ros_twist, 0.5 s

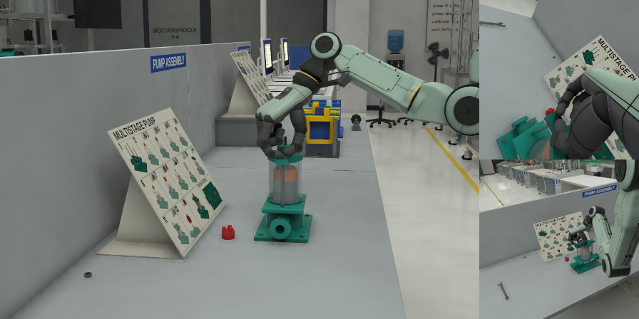R 579 -103 183, 0 -1 -100, 86 50 -1, 0, tips 20 43 129, 27 68 132, 8 54 85, -13 50 75. Base. Camera 435 1216 448, 17 -96 -20, -98 -17 -1

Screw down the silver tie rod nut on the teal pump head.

twist: {linear: {x: 0.000, y: 0.000, z: 0.000}, angular: {x: 0.00, y: 0.00, z: 0.00}}
gripper: {position: 0.006}
thumb: {thumb_x: 0.001, thumb_y: -0.020, thumb_z: 0.004}
index: {index_x: -0.006, index_y: 0.020, index_z: 0.004}
middle: {middle_x: 0.000, middle_y: 0.000, middle_z: 0.000}
ring: {ring_x: 0.000, ring_y: 0.000, ring_z: 0.000}
cmd_vel: {linear: {x: 0.000, y: 0.000}, angular: {z: 0.000}}
